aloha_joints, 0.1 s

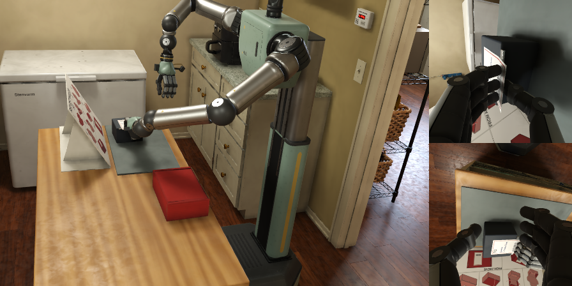R joints 109 64 -117 128 -64 1 46, 436 -249 1055, 10 21 -97, -28 94 17, 56, tips 0 -37 145, 23 36 146, 0 36 146, -23 36 146. L joints 57 18 -81 61 -32 26 40, 609 -115 950, 5 -90 -43, -2 43 -90, 0, tips 0 8 144, 23 -7 146, 0 -8 146, -23 -7 146. Torso joints 860. Base. Camera 921 1700 1821, -32 -83 -45, -94 32 9
[1.001, 0.314, -1.413, 1.064, -0.557, 0.458, 0.694, 0.00, 0.000, 0.008, 0.144, 0.023, -0.007, 0.146, 0.000, -0.008, 0.146, -0.023, -0.007, 0.146, 1.901, 1.125, -2.038, 2.227, -1.119, 0.020, 0.796, 0.44, 0.000, -0.037, 0.145, 0.023, 0.036, 0.146, 0.000, 0.036, 0.146, -0.023, 0.036, 0.146, 0.860, 0.000, 0.000, 0.000]

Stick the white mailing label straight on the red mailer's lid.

[1.002, 0.312, -1.414, 1.061, -0.557, 0.458, 0.693, 0.00, 0.000, 0.000, 0.141, 0.023, -0.004, 0.145, 0.000, -0.004, 0.145, -0.023, -0.004, 0.145, 1.901, 1.124, -2.038, 2.226, -1.119, 0.021, 0.795, 0.45, 0.000, -0.038, 0.145, 0.023, 0.036, 0.146, 0.000, 0.036, 0.146, -0.023, 0.036, 0.146, 0.860, 0.000, 0.000, 0.000]
